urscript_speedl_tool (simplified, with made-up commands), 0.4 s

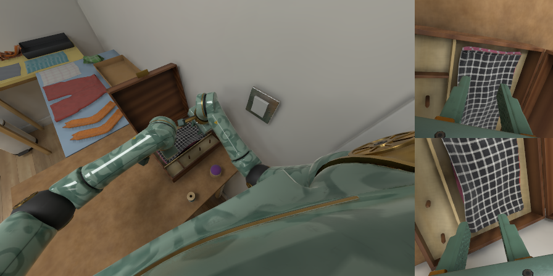R -48 501 401, -24 93 28, -62 -37 69, 37. L -177 500 290, -24 93 29, -61 -38 70, 36. Base. Camera 619, 0 82 57, 100 0 0

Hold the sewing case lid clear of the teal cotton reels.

right: speedl(in_tool([0.012, 0.004, -0.025, 0.00, -0.01, 0.01]), a=5)
right: rq_move(170)
left: speedl(in_tool([0.010, 0.007, -0.027, 0.00, 0.00, 0.00]), a=5)
left: rq_move(172)
set_base([0.000, 0.000, 0.000])
